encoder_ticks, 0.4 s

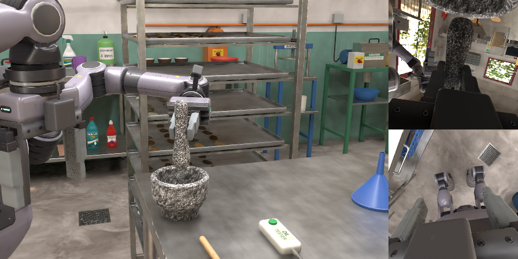R joints 130 4 -90 81 -51 98 -100, 340 25 221, 0 0 -100, 0 -100 0, 94. L joints 52 116 -57 100 0 82 -92, 309 419 191, 33 -91 -27, 94 34 0, 28. Torso joints 264. Camera 765 -331 436, -48 84 -26, 87 49 0
3528,2094,1026,2975,1472,3164,915,94,2643,3371,1396,3180,2050,2979,997,28,264

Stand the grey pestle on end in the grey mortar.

3528,2094,1026,2976,1472,3164,915,94,2650,3357,1263,3200,2045,2949,871,1,264
